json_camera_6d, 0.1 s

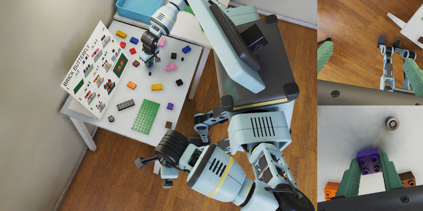R -55 -248 1526, -4 44 90, -70 63 -34, 30. L 24 201 849, -5 45 89, -3 -90 44, 110. Base. Camera 2023, 5 -45 -89
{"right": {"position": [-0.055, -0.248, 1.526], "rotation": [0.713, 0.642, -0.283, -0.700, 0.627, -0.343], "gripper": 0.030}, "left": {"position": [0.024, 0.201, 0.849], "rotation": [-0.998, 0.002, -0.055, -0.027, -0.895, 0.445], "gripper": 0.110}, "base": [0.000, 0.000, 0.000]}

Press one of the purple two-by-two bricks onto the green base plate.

{"right": {"position": [-0.054, -0.237, 1.495], "rotation": [0.656, 0.688, -0.310, -0.754, 0.574, -0.320], "gripper": 0.017}, "left": {"position": [0.025, 0.201, 0.849], "rotation": [-0.998, 0.002, -0.055, -0.027, -0.895, 0.445], "gripper": 0.110}, "base": [0.000, 0.000, 0.000]}
